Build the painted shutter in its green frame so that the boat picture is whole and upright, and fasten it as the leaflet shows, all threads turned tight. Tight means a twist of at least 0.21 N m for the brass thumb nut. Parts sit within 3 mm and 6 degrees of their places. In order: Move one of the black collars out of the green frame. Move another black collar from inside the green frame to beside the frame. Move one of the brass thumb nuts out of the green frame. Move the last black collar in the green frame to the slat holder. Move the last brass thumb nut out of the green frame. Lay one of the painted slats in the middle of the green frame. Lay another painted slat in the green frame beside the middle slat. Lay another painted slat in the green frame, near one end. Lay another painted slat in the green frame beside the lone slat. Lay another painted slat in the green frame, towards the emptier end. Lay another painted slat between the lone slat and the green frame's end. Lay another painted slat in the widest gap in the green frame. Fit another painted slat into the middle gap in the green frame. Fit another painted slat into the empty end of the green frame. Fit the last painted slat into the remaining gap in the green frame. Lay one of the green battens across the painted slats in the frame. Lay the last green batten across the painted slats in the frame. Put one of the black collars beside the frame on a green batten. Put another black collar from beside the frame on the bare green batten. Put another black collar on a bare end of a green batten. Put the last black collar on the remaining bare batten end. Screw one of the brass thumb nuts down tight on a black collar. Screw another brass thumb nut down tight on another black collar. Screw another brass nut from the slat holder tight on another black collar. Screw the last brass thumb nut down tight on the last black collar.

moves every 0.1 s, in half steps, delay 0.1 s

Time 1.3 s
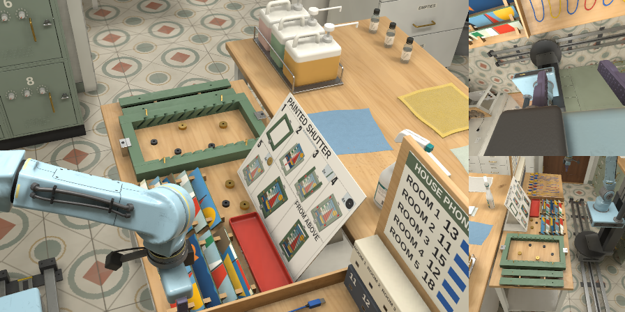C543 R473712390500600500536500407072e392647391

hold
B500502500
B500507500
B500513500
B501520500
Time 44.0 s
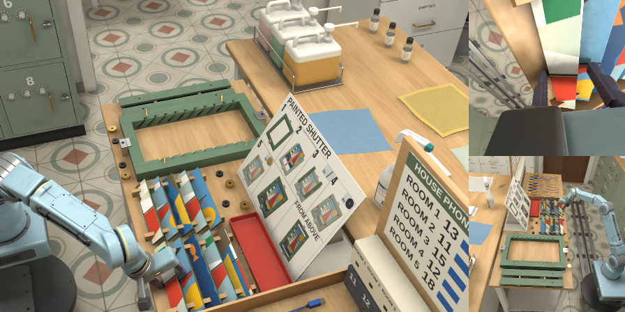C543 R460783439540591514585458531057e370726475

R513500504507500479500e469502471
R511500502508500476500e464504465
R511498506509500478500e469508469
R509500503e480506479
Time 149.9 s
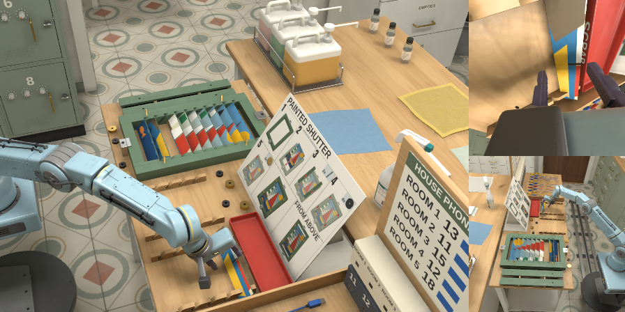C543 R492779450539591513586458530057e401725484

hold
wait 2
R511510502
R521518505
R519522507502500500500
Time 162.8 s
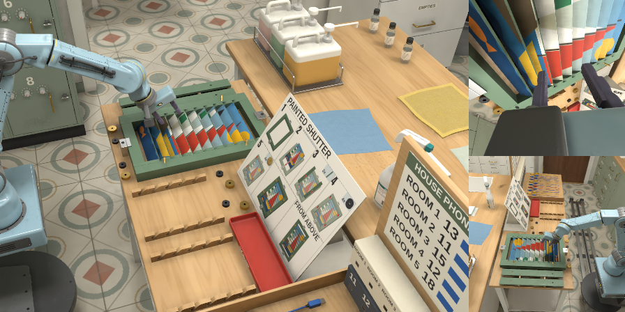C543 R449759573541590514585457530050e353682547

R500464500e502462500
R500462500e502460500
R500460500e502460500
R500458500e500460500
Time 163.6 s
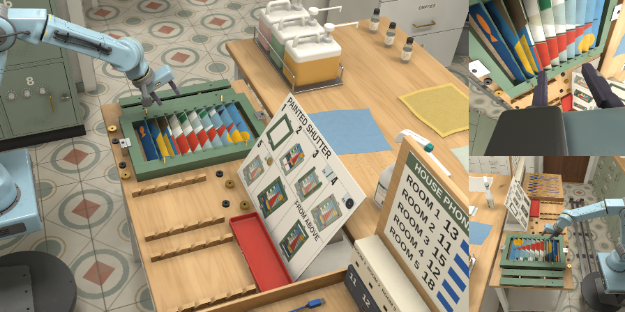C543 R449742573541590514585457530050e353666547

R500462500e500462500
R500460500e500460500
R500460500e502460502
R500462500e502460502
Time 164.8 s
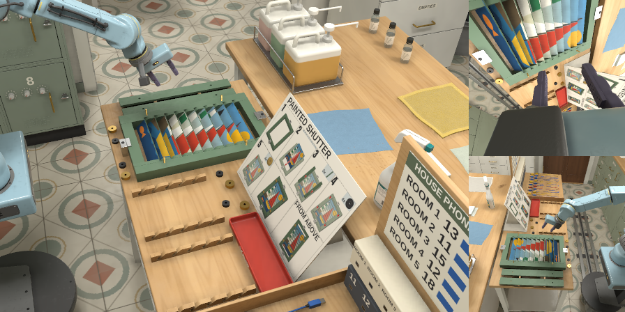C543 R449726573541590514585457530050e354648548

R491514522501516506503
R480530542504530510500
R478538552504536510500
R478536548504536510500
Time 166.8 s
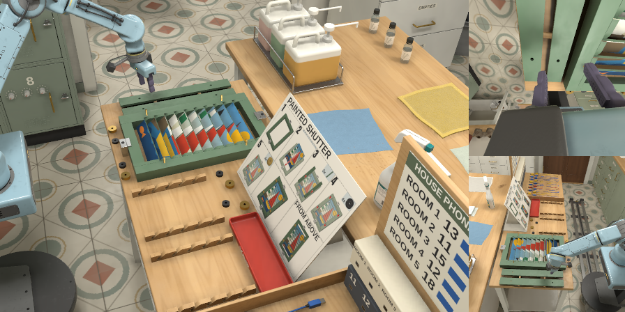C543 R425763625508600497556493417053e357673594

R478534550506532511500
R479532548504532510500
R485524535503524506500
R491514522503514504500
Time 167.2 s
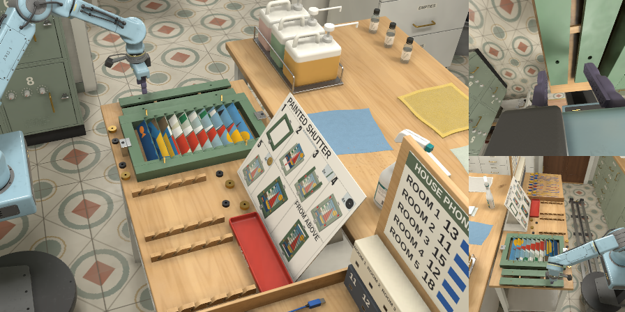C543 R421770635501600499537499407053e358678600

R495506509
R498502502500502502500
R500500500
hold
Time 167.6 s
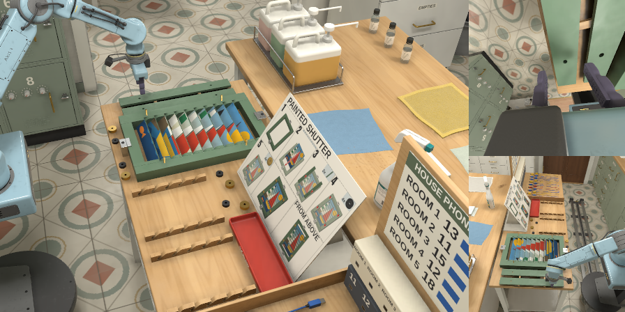C543 R420771636499600500533500406053e358680601

hold
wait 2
R540506512
R581512523500500498500
R596516527
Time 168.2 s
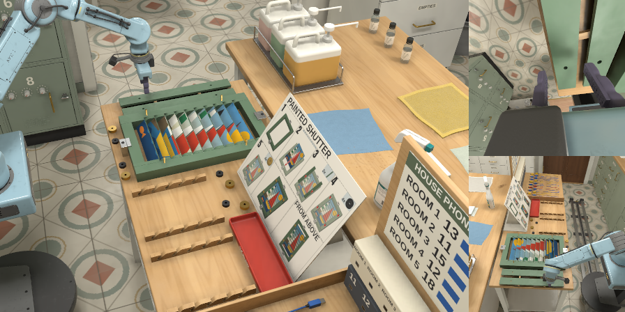C543 R429772639500600500533500406053e364686603

R590512528
R583514527
R570514521
R545514513
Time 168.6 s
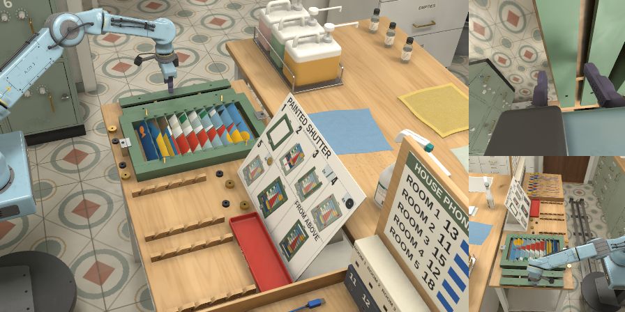C543 R445775644500600499533500406053e376700603

R519518505
R502518502
R500516500
R500514500
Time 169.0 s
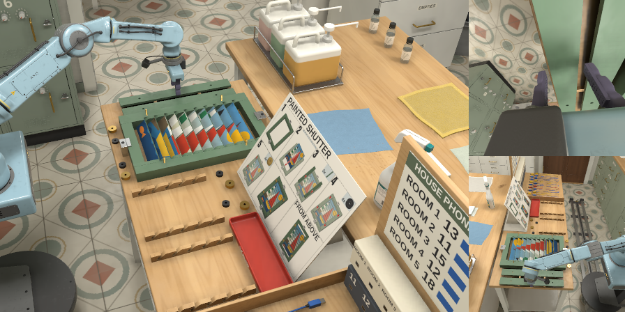C543 R449779645500600500533500406053e382708603

R500514500500498500500
R500512500
R500510500
R500504500
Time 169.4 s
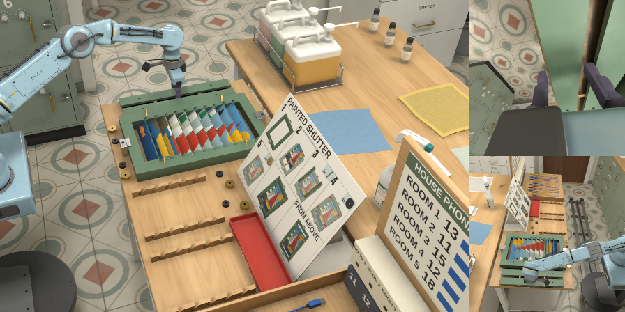C543 R449781645500600500534500406053e382709603

hold
hold
R500500500
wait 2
R500500500500500500460
R500500500500500500460
R500500500500500500460
R500500500500500500460
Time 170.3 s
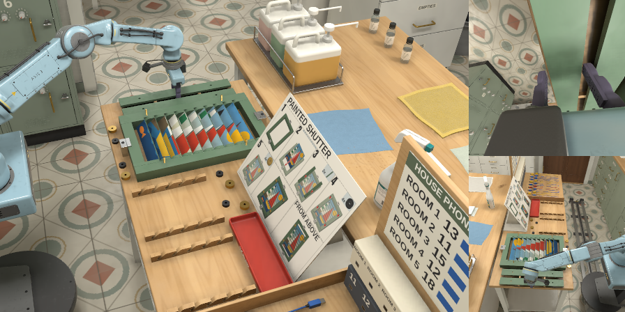C543 R449782645500600500534500406044e382710603

R500500500500500500490
R500500500500500500490
R500484500500500500490
R500456500e492484499
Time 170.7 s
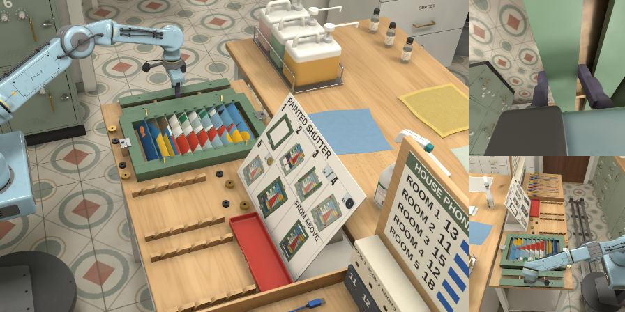C543 R449781645500600500534500406043e382709603

R507438481
R518442448
R529458418
R532476408
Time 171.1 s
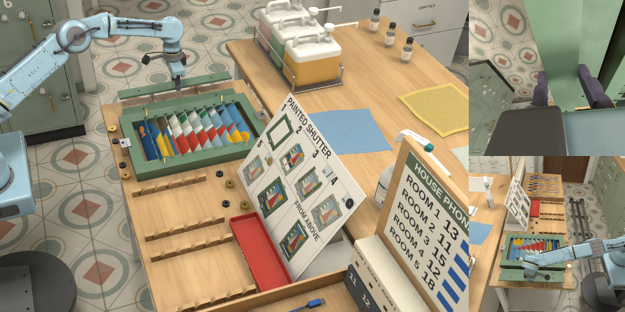C543 R451771640500600500534500406043e381703600

R533490403
R534496401
R536498401
R535498403
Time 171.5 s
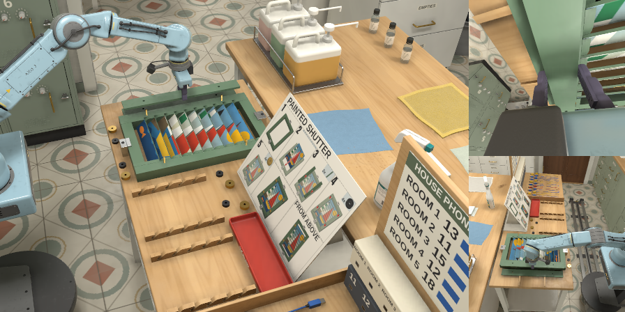C543 R460767616500600500534500406043e386693588

R533500403
R535500403e520490460
R535500403
R533500403
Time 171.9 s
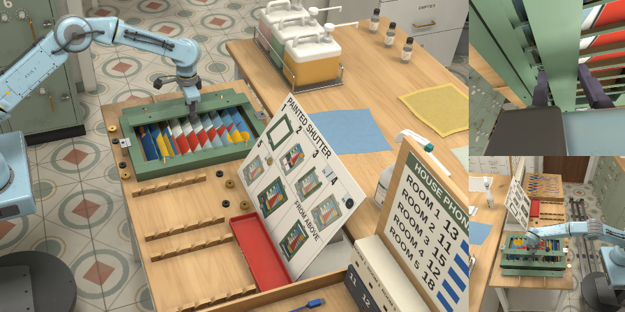C543 R467767594500600500534500406043e392690579

R534498401500500498500
R535500403
R533500403
R532500410
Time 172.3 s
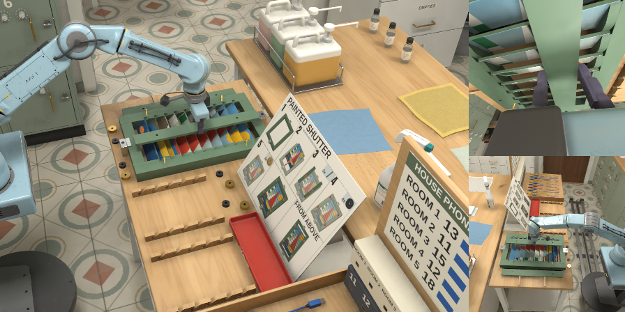C543 R475767573500600500534500406043e398690567

R528498424
R518500448
R509500470
hold
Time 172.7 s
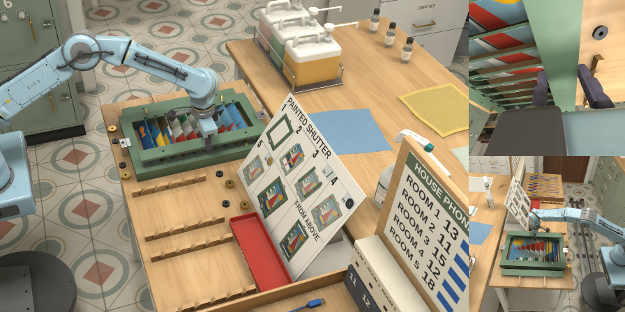C543 R480767559500600500534500406043e401691561

hold
hold
hold
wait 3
R500504500498500502500
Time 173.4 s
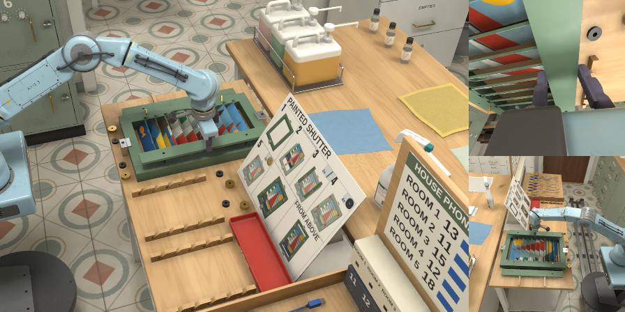C543 R480767558500600500534500406043e402691560

R500510500
R502512500
R500510500
R500510500
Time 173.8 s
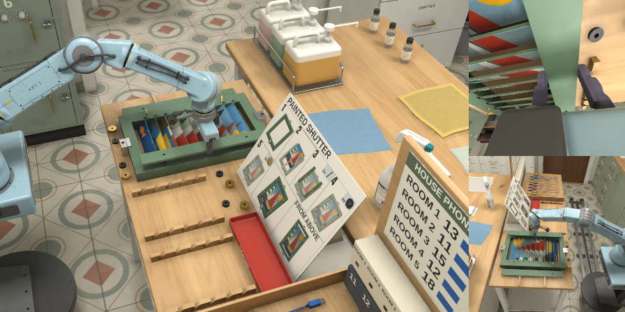C543 R480770557499600499534499406043e402693560

R500512502
R500516500
R500518500
R500516500
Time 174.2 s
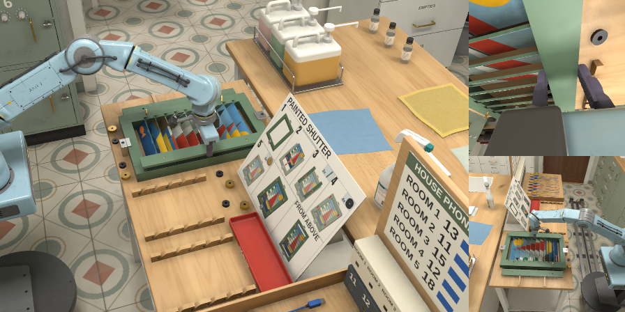C543 R480773558499600499534499406043e403694561

R500512500
R500506500
R500504500
hold
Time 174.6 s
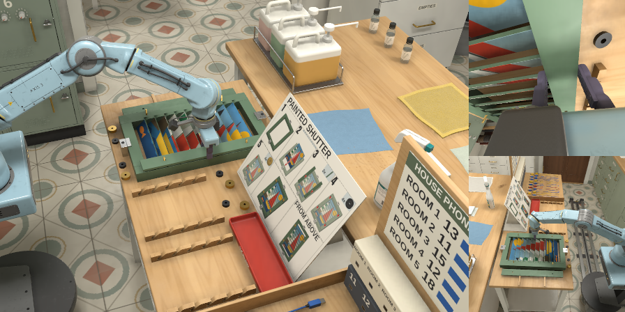C543 R480775558499600499534499406043e404695561

hold
hold
R500500500500500500510
R500500500500500500509
hold
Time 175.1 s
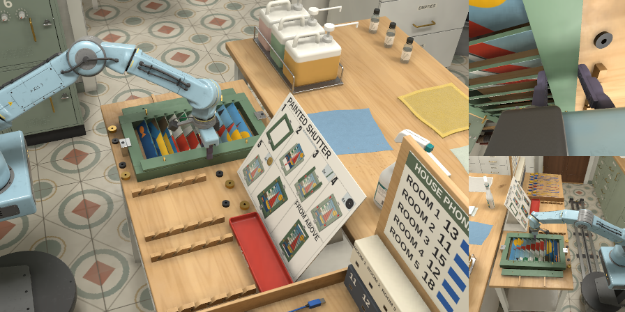C543 R480775558500600499534499406050e404695561

hold
R500496500e499504508
R498474502e493494507
R494454511e485478505
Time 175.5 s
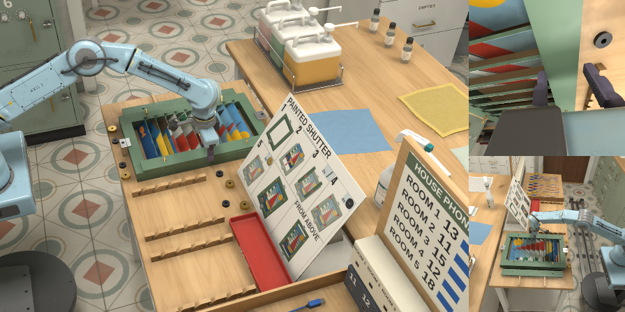C543 R480774558499600499534499406052e403695562

R470462537
R444490566
R432502580
R432502578
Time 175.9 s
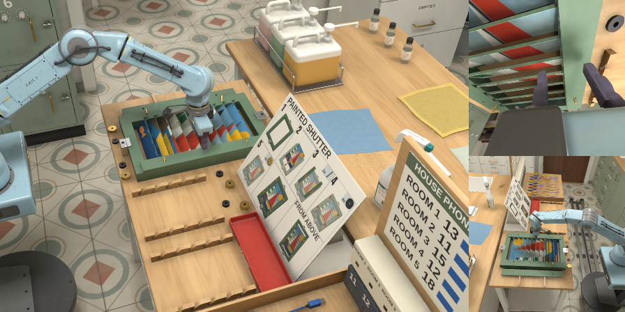C543 R474768566500600499534499406052e397688566

R434504578
R432504580
R432502578
R432502580e449482547
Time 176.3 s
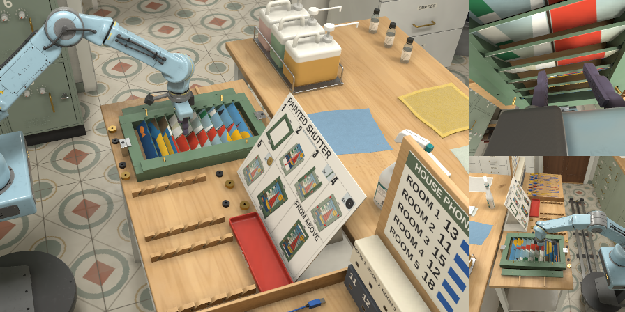C543 R457769585500600499534499406052e383680579

R434504580e449488547
R432504580e450488543
R434502578e451488536
R434502578e451492536
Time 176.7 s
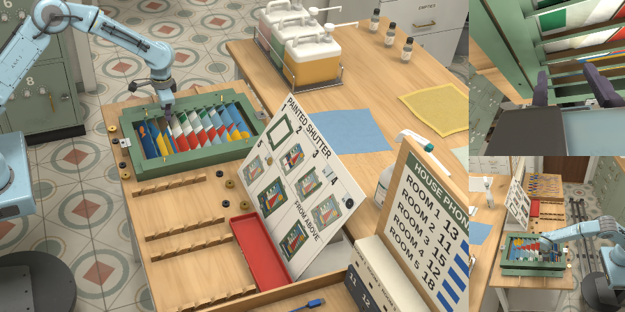C543 R442770603500600499534499406052e372677588

R434504578
R441502571
R456502552
R471502533
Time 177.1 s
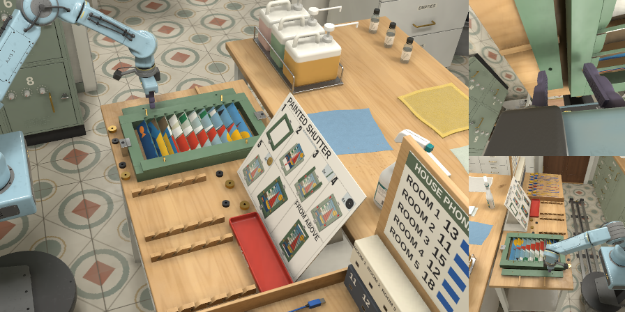C543 R428770619500600499534499406052e363676595

R486500516
hold
hold
hold
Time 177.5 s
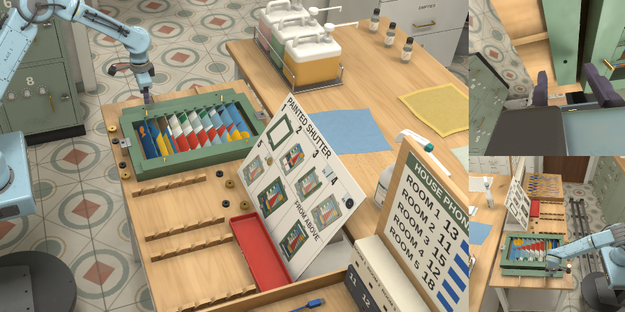C543 R426770622500600499534499406052e361676596

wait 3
R540506512
R579514524502502500500
R594520527
R588514528
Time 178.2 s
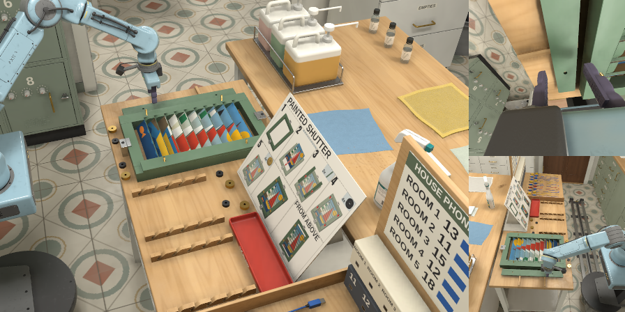C543 R437772625500600500533500406052e372686597

R581514525
R570516521
R543516513
R517518507
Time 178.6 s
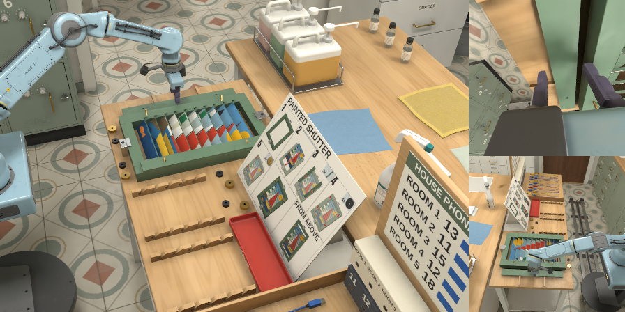C543 R453776630500600500533500406052e383700597

R504516501
R502516500
R500516500
R500514502
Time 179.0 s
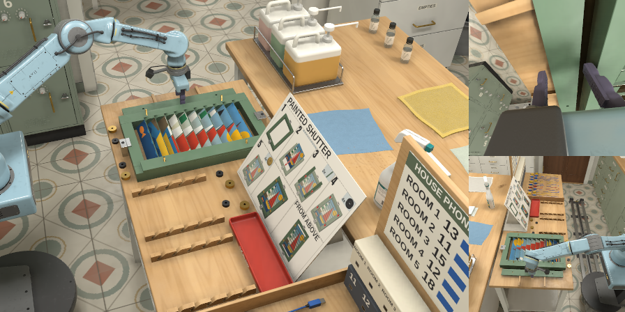C543 R454779631500600500533500406052e384702597

R500510502
R498508502
hold
hold
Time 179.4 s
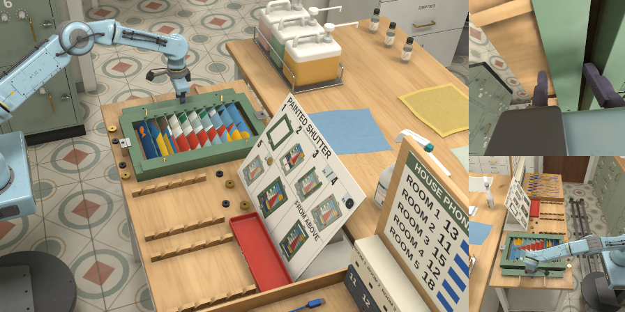C543 R454781631500600500533500406052e384703598

hold
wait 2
R500500500500500500460
R500500500500500500460
R500500500500500500460
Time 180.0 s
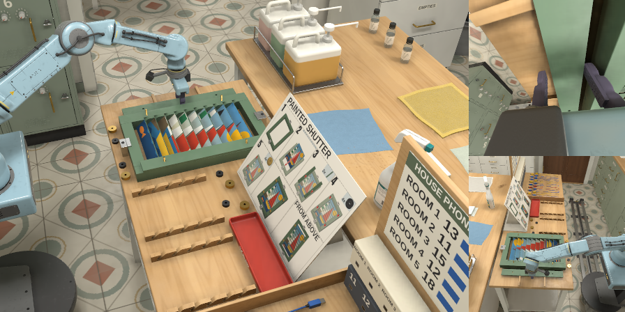C543 R454781631500600500533500406045e384703598

R500500500500500500460
R500500500500500500490
R500500500500500500490
R500484500500500500490
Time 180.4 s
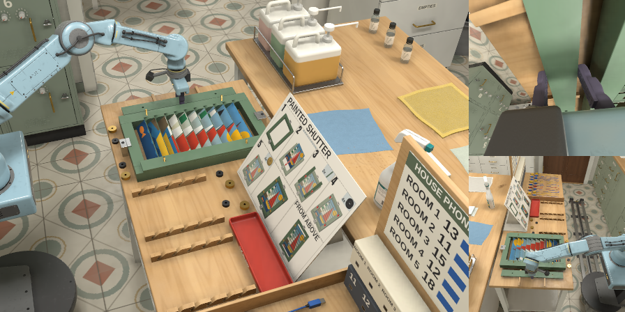C543 R454781631500600500533500406043e384703598

R500454500e490482500
R504436487
R511440468
R520458446
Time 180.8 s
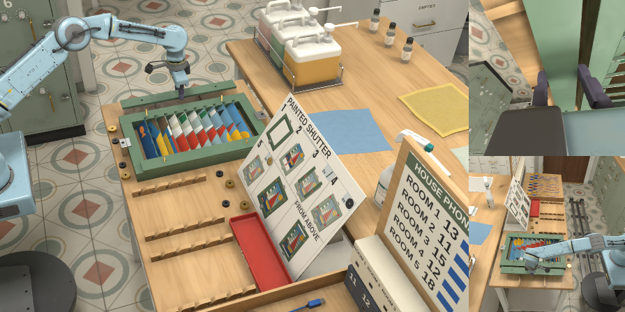C543 R455770628500600500533500406043e383697596

R522480438
R519494444
R514498461
R507500479
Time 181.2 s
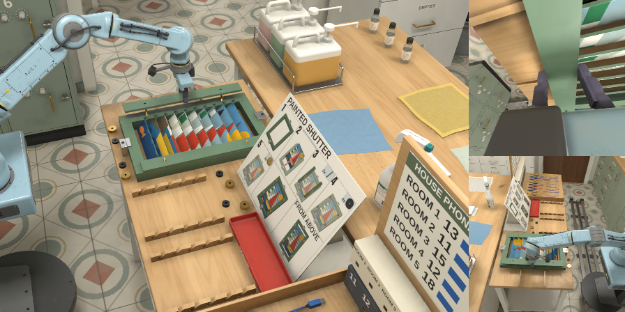C543 R459767617500600500533500406043e385694591

R503502491
R502500498
hold
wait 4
R498504502
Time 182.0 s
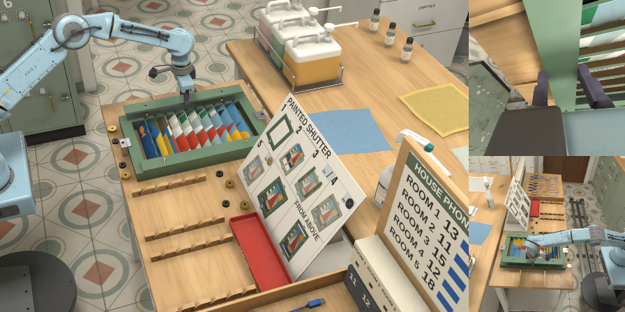C543 R460767615500600500533500406043e386693589

R498510502
R498510500
R500508500
R500508500
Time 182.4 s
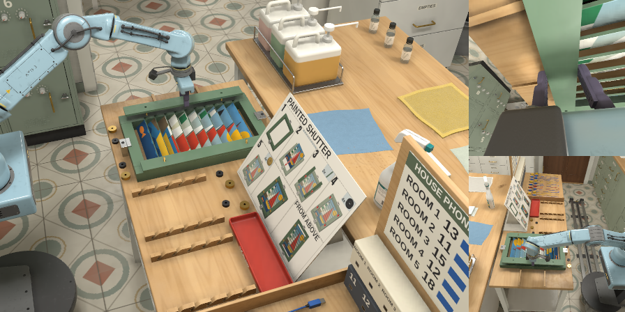C543 R460769615500600500533500406043e386694590

R500512500
R502516500
R500516500
R500516500
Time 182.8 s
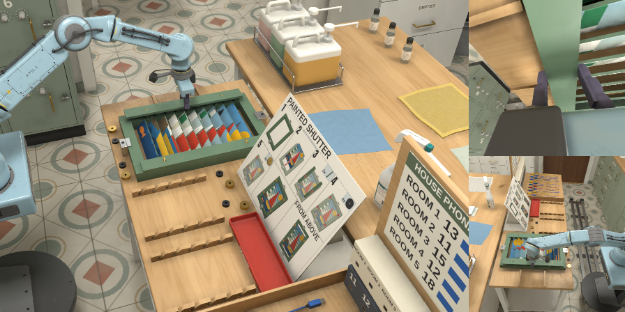C543 R460773615500600500533500406043e386695590

R500512500
R500508500
R500504500
R500502500
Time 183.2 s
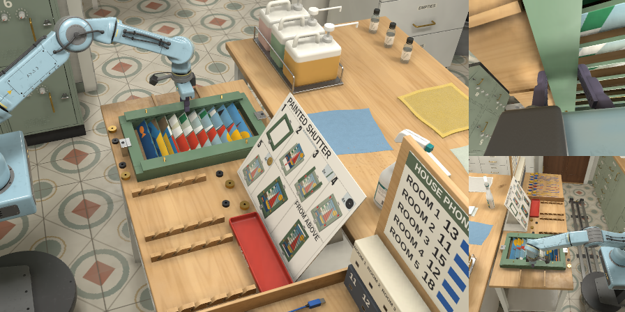C543 R460775615500600500533500406043e387696591

hold
hold
R500500500500500500510
R500500500500500500507
hold
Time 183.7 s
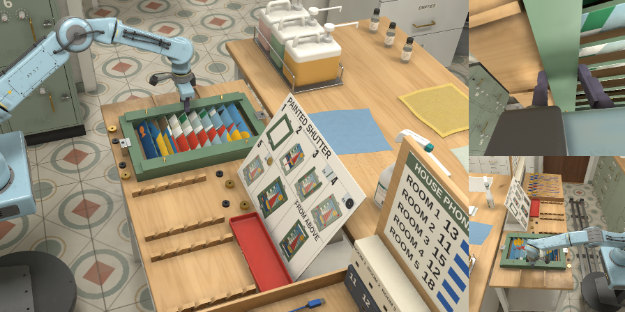C543 R460775615500600500533500406052e387696591

hold
R500496500
R498472502
R492452501
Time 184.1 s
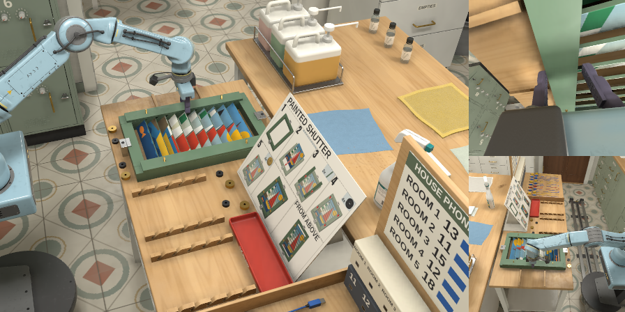C543 R460773615500600500533500406050e386695590

R467456481500502500500
R438474457
R420486442500504500500e437420486
R413492437500504500500e434424482
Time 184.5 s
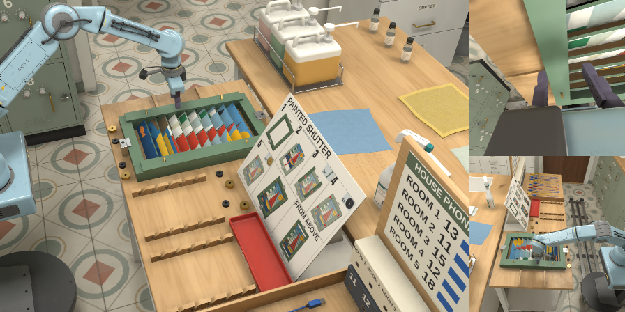C543 R450766609500600500532500405050e380685588

R413498437500504500500e440432477
R412500435500504500500
R410500436498504502500
R410500436498504502500
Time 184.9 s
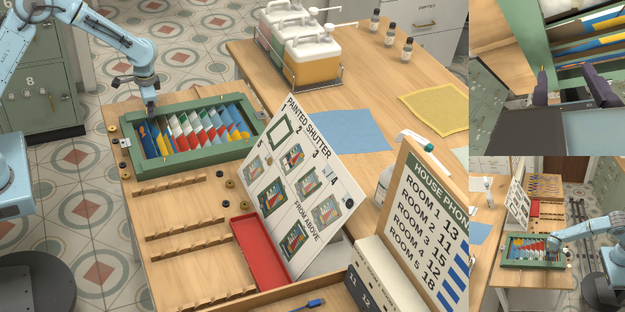C543 R428765594500600501528501404050e363666581

R410500436500504500500
R410500436500504500500
R428524447
R454554467498502500500
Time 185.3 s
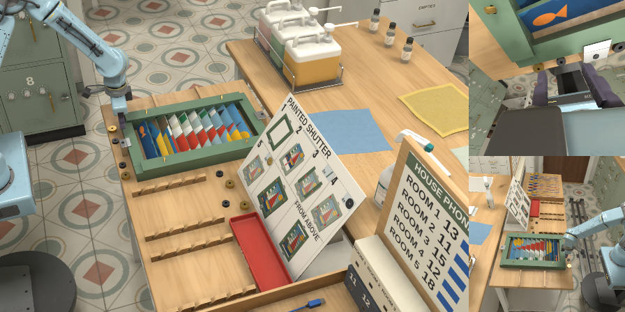C543 R410767580500600501526501403050e354657573

R479562485
R493548493
R498528498
hold
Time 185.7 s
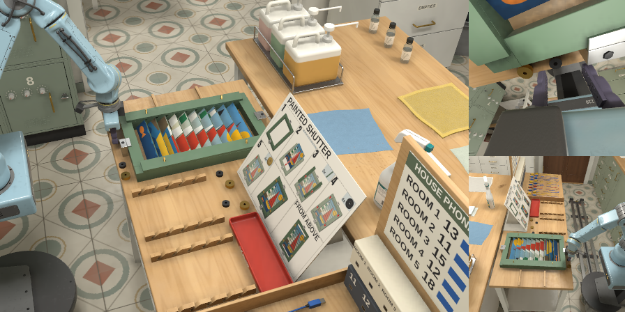C543 R407778578500600500525500403050e359660575

hold
hold
hold
R500500500500500500481
hold
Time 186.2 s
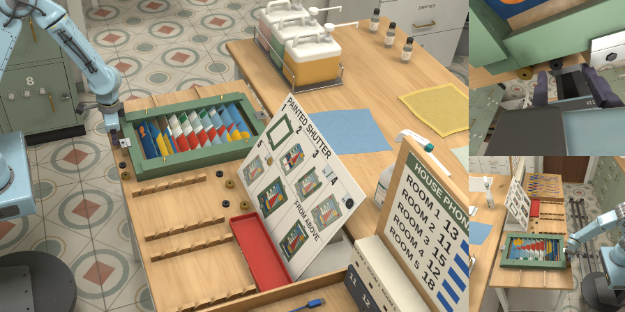C543 R407778578500600500525500403050e359660575

hold
hold
hold
R502514500
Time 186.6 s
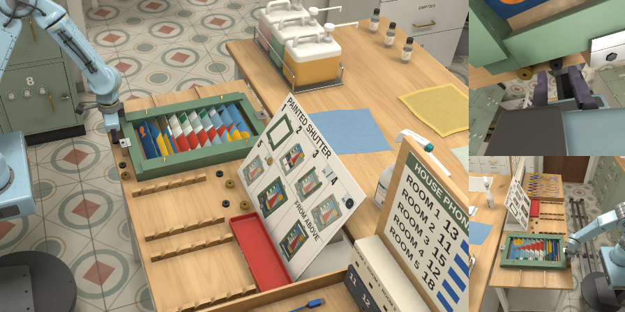C543 R407778578500600500525500403031e359660575

R502532498
R501532496
R501516494
R501504496
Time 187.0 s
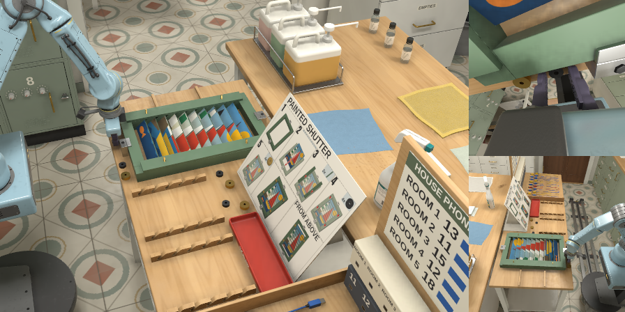C543 R407783577500600500525500403031e364663576

hold
hold
R500500500500500500469
hold
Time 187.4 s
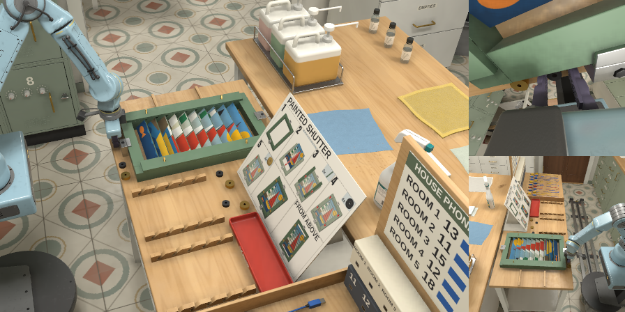C543 R407783577500600500525500403031e364663576

hold
hold
hold
hold
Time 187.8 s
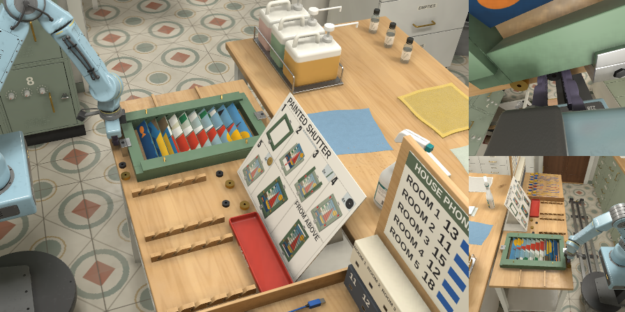C543 R407783577500600500525500403021e364663576

hold
R500484500e485494505
R500460500
R513438516
